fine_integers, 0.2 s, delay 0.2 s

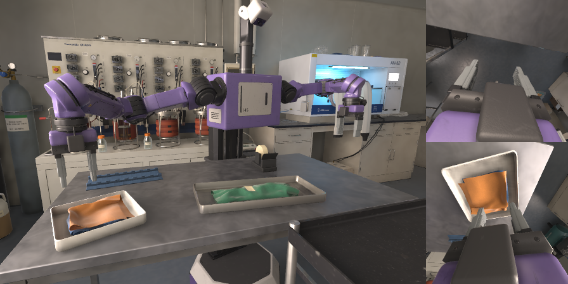R 305 -727 125, 0 0 -100, 9 -100 0, 55. L 381 328 162, 0 0 -100, -97 25 0, 80. Base. Camera 951 -720 330, -84 50 -20, 51 86 0
30456,-72693,12516,-31359,-1468,8,5457,38063,32769,16231,-19256,24765,20,8008,0,0,0

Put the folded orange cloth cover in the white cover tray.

27591,-69356,16593,-31441,-835,22,7055,38049,32781,16234,-19257,24766,15,8008,-8,1,0
